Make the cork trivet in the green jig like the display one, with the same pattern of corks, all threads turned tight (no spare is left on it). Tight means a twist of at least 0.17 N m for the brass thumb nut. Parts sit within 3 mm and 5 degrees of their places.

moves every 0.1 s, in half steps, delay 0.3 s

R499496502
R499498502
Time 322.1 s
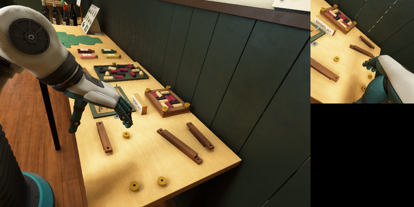C533 R477568327500600500587500549096t515488623i521606624m504606625r487607622l472604602e414575275

hold
Re491494498
Re486492498
R496496502e482488500
Re479488500
Re476486503
R499500502e473484504
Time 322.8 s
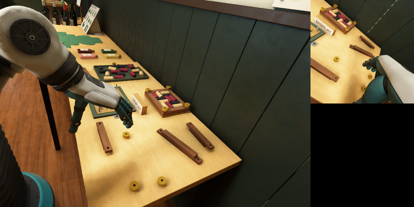C533 R477568327500600500587500549096t515488623i521606624m504606625r487607622l472604602e412574275

Re472480502
Re471478504
Re468474504
Re466472506
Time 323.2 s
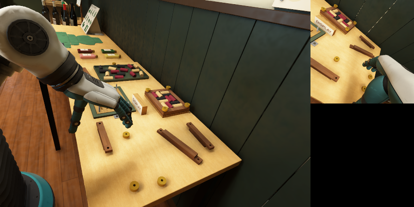C533 R477569327500600500587500549096t515488623i521606624m504606625r487607622l472604602e408571277

Re468470504
Re468470504
Re471468504
Re471466504
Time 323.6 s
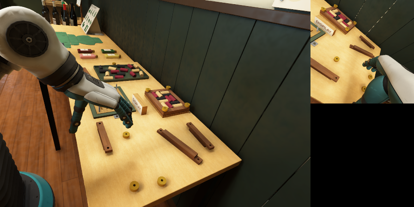C533 R477569327500600500587500548096t515488623i521606624m504606625r487607622l472604602e402566279

Re471466504
Re473464504
R496498502e473464504
Re476464503
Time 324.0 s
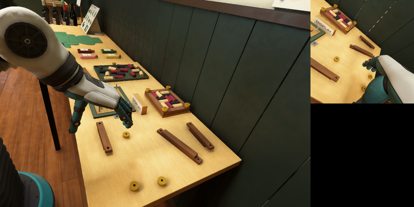C533 R477569327500600500587500548096t515488623i521606624m504606625r487607622l472604602e396560281

Re477464502
R499496502e479464503
Re482466503
Re486470501
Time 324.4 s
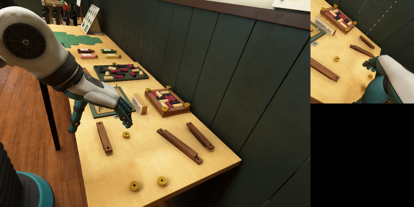C533 R477569327500600500587500549096t515488623i521606624m504606625r487607622l472604602e391553282

Re487476500
Re490480499
hold
Re497488497
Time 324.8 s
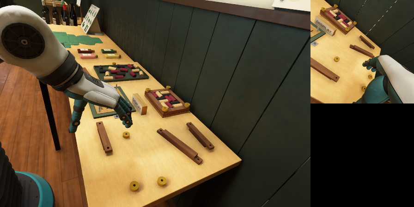C533 R477568327500600500587500549096t515488623i521606624m504606625r487607622l472604602e388547284

hold
hold
hold
hold
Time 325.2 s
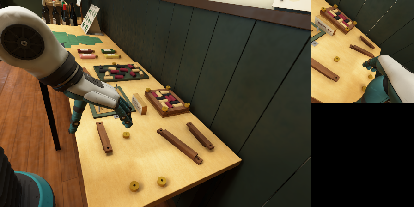C533 R477569327500600500587500549096t515488623i521606624m504606625r487607622l472604602e387545284

hold
hold
R499494502
Ri501500500r500492501l500499501
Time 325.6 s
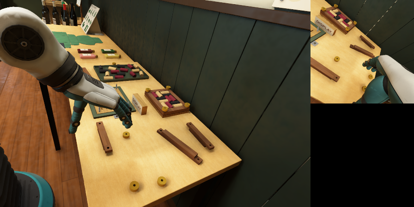C533 R477569327500600500587500549096t515488623i521606624m504606625r487607622l472604602e387545284

Ri502500500m501500500r500462496l502480507
Rm502500500r502437471l505448498
Ri502500500m502500500r502446450l507437471
Rr502473451l505458452
Rr501495472
Rl500500482
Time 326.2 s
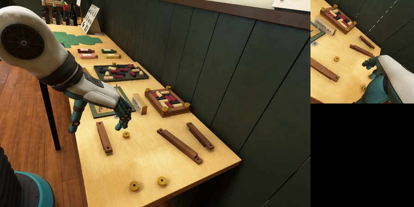C533 R477568327500600500587500549096t515488623i523605624m505606625r488553607l475566607e387545284

hold
R502502488500502500500t500511501i500485501m500488500r500500499l501501498
R510512466500504500500t500512501
R520528433500510500500t500513501i500487500m500488500
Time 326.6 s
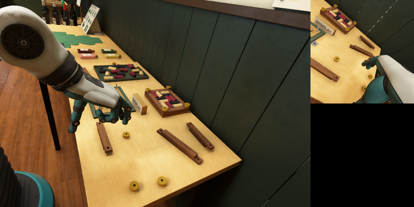C533 R477568327500600500587500549096t515488623i524605624m506606625r490540567l478538561e387545284

R530540402500514500500t500512500i500490500m500488500
R535550383498516499500t500513500i500488500m500488500
R540552374498518499500t500512500i500488500m500488500
R540552374500518497500t500510500i500495500m500490500
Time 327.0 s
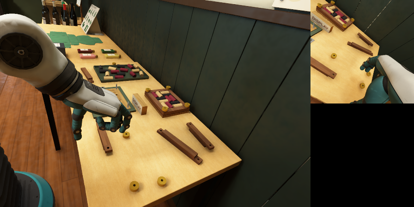C533 R480573318500600500590500545076t515501624i524589625m506593625r490540567l479539560e388541272

R539552376501518498500t500503500i500497500m500495500
R528542401500514500500t500503500m500496500
R515520448498508499500i500497500
Rt501511498i499493499m500494498r500501498l500500498
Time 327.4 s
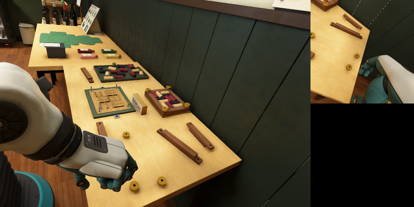C533 R487582296500600500594500535050t515514624i524578625m506580625r490540567l479539560e389534261

Rt500504500i500498500m500498500r500500499l500500499
Rt500499500i500502500m500501500
Rr500500501l500500501
hold
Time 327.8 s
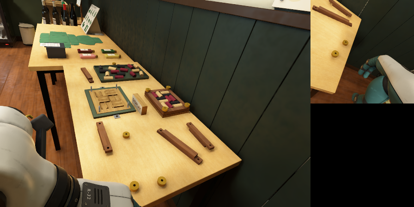C533 R491588283500600500596500529038t516521624i523573625m506574624r490540565l479539559e390531257

R497494503
hold
hold
hold
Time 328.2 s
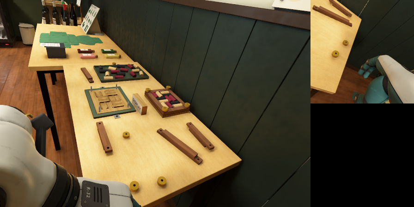C533 R491588283501600500596500529044t515518624i524576625m506576625r490540566l479539559e390531257

B500500501
B502496508
B506489521
B511482537
B515476550
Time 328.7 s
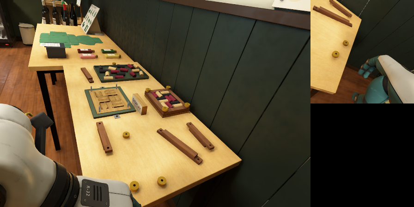C533 R491588284501600500596500529044t515517624i524576625m506576625r490540566l479539560e390531257

B518470561
B520466569
B521465572
B522466572
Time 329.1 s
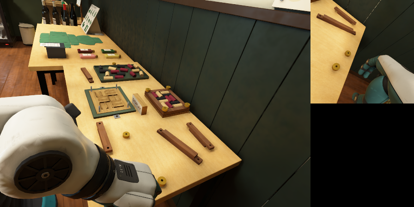C533 R505588298501600500591499540044t515517624i524576625m506576625r490540566l479539560e412531261

B521467570
B518471562
B515475552
B512481540
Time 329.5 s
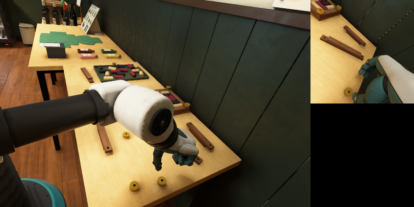C533 R524588324501600500582499557044t515517624i524576625m506576625r490540566l479539560e436531268

B507488524
B502496509
hold
hold
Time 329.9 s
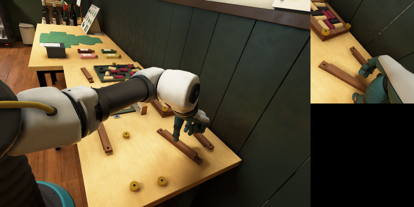C533 R536588349500600500572500569044t515517624i524576625m506576625r490540566l479539560e458531279

hold
hold
hold
hold
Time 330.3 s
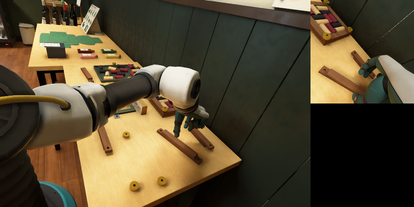C533 R536587351501600500571499571044t515517624i524576625m506576625r490540566l479539560e459531280

hold
hold
hold
hold
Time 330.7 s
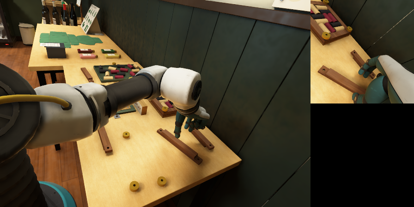C533 R537588351500600500571500570044t515517624i524576625m506576625r490540566l479539560e460531280

R501540511t500506500i500495500m500495500
R502578520500498500500
R499580520i500495500
R498550512t500504500i500495500m500495500
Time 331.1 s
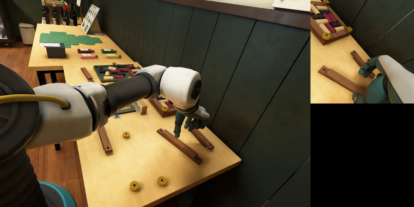C533 R536588351501600500571499570044t515517624i524576625m506576625r490540566l479539560e459532282

R497524503500500500500t500503500i500495500
R498512499t500503500i500495500m500495500
R498504499t500504500i500495500m500495500
Rt500504500i500495500m500495500
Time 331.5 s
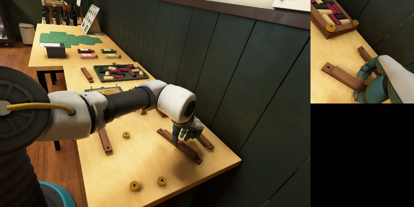C533 R537601354500600500570500571032t515523624i524570625m506571625r490540566l479539560e456537291

Rt500504500i500495500m500495500
Rt500504500i500495500m500495500
Rt499500500i500499500m501500500
R497492500t500505499i499498499m500499499r500500499l500500499
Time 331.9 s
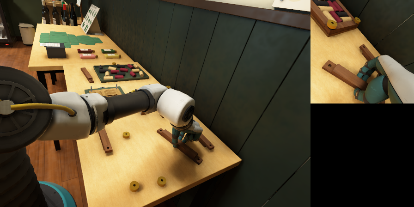C533 R537603354500600500570500571021t515528624i524563626m506564625r490540566l479539560e456537292

R497470500t501510497i499496498m500497498r500500497l500500498
R498444499500502500500t501513497i499494498m499495498l501500497
R493430489500508500500t501511497m500495498r500500497
R484436476500516500500t501511497m500494498r500500497l501501498
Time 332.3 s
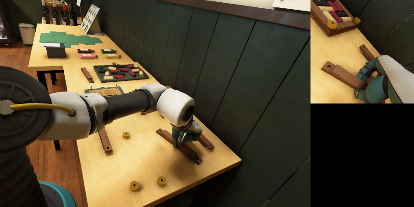C533 R537603354500600500570500571019t515528625i524562626m506563625r490540566l478539559e456537291

R474458457498528499500i499493498r500500497l501500498
R465478439500540500500r500500497l500500498
R458494428500548500500
R455496426500552500500r500501497l500500498
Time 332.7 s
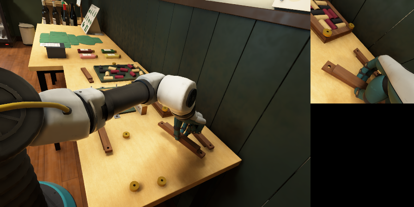C533 R535591351500600500576500566018t515530624i524562625m506562625r490540562l479540556e457533280

R455496423500554500500
R455496420500558500500i499494498r500501498l500501498
R450498414500562500500
R447498411500564500500r500501498l500501498
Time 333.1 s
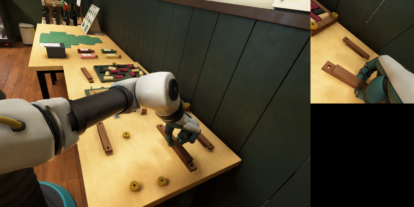C533 R527590337500600500593500538018t515529624i524562625m506562625r490540559l479540554e452528264

R450498414500560500500
R456498424500554500500
R473498454499534502500t502512497r499502499l500501499
R489498483
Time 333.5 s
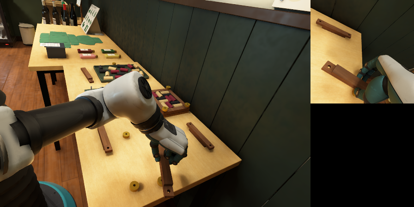C533 R517590319501600500600499497018t515529624i524561625m506562625r490541557l478541552e450519252

hold
R500498503
hold
hold
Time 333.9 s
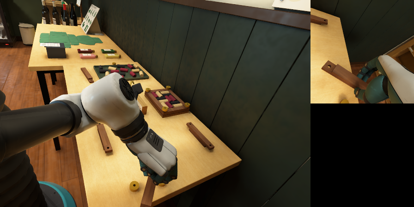C533 R513590311501600500597499478018t516529624i524562625m506562625r490543555l478542551e450515250

hold
R500498503
R500500503500502500500
hold
hold
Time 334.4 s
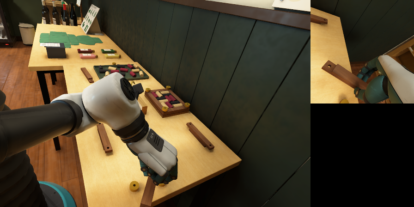C533 R513590311500600500598500478018t516529624i524562625m506562625r490543555l478542550e450515250

hold
B500501503
B499504511
B497509523
B495514536
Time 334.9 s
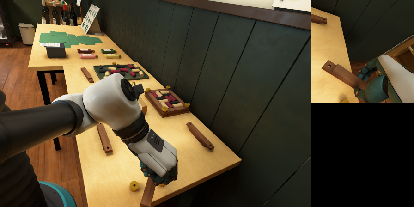C533 R513590311500600500597500477018t516529624i524562625m506562625r490543555l478542550e450516250

B494518547
B492521556
B491525565
B490527572
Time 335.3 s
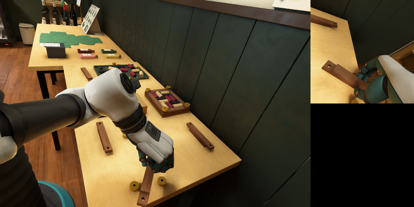C533 R510590324500600500599500485018t516529624i524562625m506562625r490543555l478542550e452516260

R499496502 B489528576
B488529579
B489529578
B490528575
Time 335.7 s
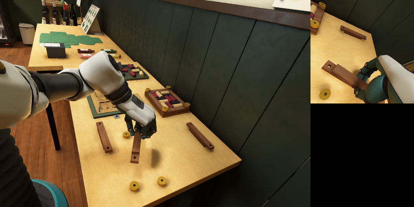C533 R496590354500600500600500505018t516529624i524562625m506562625r490543555l478542550e452516280

B490527573
B490525566
B492522559
B493519550
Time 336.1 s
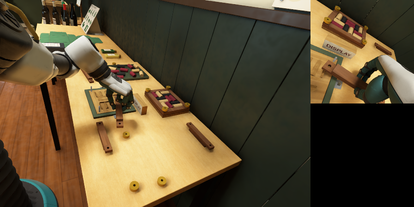C533 R474590384500600500596500527018t516529624i524562625m506562625r490543555l478542550e449516302

Rt501512497i500495499 B495514538
B497510526
B498505515
hold
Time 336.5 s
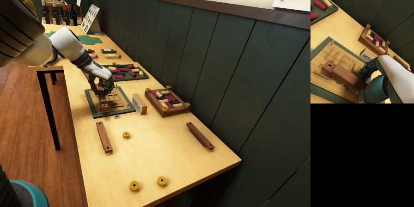C533 R454590402500600500590500543018t516529624i524562625m506562625r490543555l478542550e443516316

hold
hold
hold
hold
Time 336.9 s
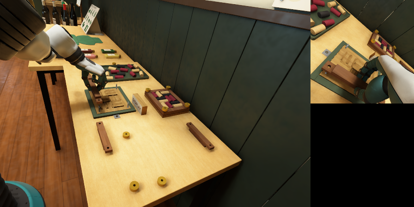C533 R449590406500600500589500547018t516529624i524562626m507562625r490543555l478542550e442516319

hold
hold
hold
R498502499501502498500
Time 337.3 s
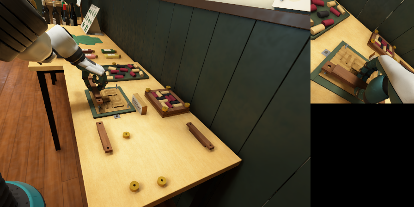C533 R449590406500600500589500547018t516529624i524562626m507562625r490543555l478542550e442516318

R498506499503502497500
R498508499
R497506500
hold
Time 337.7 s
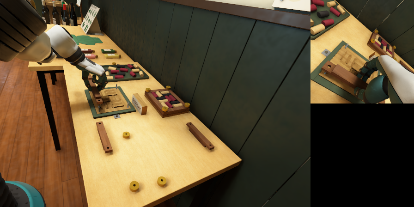C533 R450590406501600500589499546018t516529624i524562626m507562625r490543555l478542550e442516318

hold
hold
R499500502
R499504502
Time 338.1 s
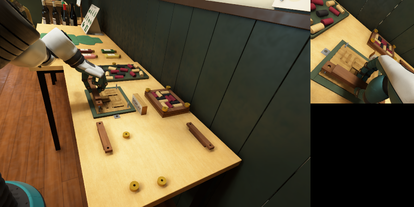C533 R450592406502600501589498546018t516529624i524562626m507562625r490543555l478542550e439519317

R499506502502500501500
R499506502
R499506502
R499506502
R497506500
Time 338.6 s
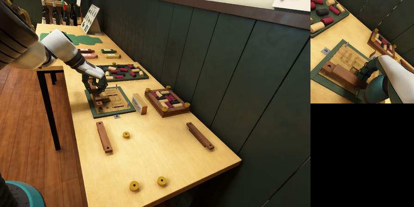C533 R450593406501600502589498546018t516529624i524562626m507562625r490543555l478542550e438520317

R497508500
hold
hold
hold
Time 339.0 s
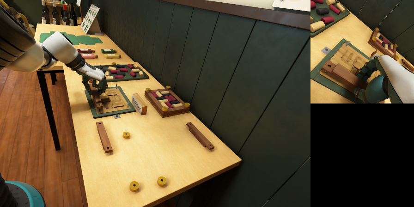C533 R450595406501600502589498546018t516529624i524562626m507562625r490543555l478542550e436522316

R496506499
R493514499
R494518500
R496518502498500499500
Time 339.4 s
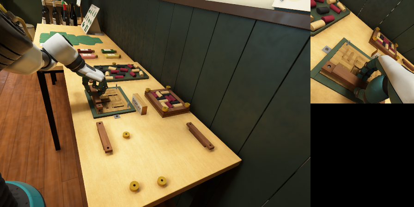C533 R450596405501600502589498546018t516529624i524562626m507562625r490543555l478542550e436523316

R497514500
R497510500
hold
hold
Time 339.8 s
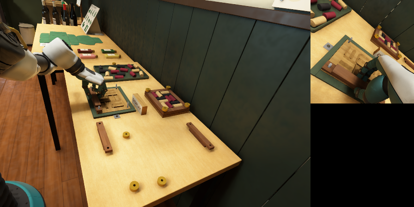C533 R449600405501600501589498546018t516530624i524562626m507562625r490543555l478542550e431528316

hold
R497498500t501508498i499495499m499496499
Rt500503499i500498499m500499499
Rt500499500i500501500m500501500
Rt500497500i500503500m500503500
Rt500495500i500505500m500505500
Rt500490500i500512500m500511500r500498504l501498504
Rt500493500i499509500m500508500l500499503
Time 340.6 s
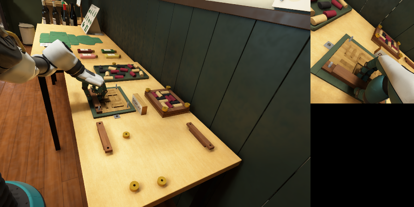C533 R449601405501600501589498546020t516528624i525563626m506564625r490543555l478542550e431528316

Rt500496500r500498507l501498506
Ri499500500r500500504l500499502
Rr500500502l500500502
R499496502r500500502l500500502
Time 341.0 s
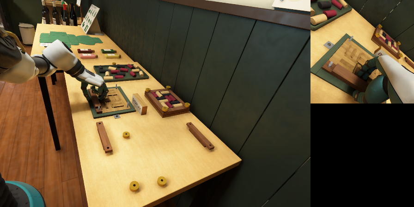C533 R449601405501600501589498546039t516520624i524574626m506573625r490541559l478541554e430529316

hold
R499492502r500500502
R497474503r500500502l501500502
R494456510
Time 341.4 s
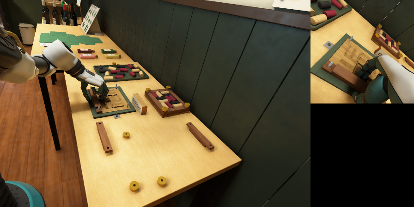C533 R449601405501600501589498546039t515520624i523573626m506573625r490541563l478540557e431528316

R482456534
R470470561500498500500r500499501l500499501
R454484595499496502500
R444492620499494502500
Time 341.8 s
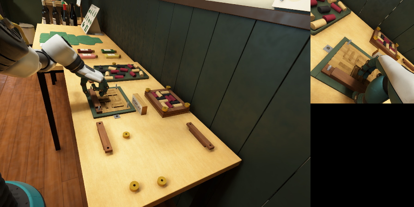C533 R448595408501600501589498546039t515520624i523573626m506573625r490541565l479540559e434526317

R437496635499494502500
R437498635500494500500
R435498636500494500500
R436496632500492500500
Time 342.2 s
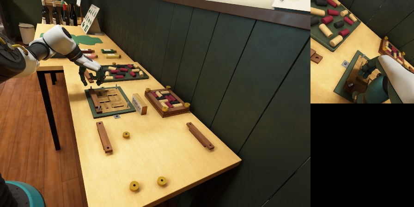C533 R438593429500600501587500549039t515520624i523573626m506573625r490540566l478539560e416542335

R436496632500492500500
R441496626501494498500
R452502598501496498500
R469508562
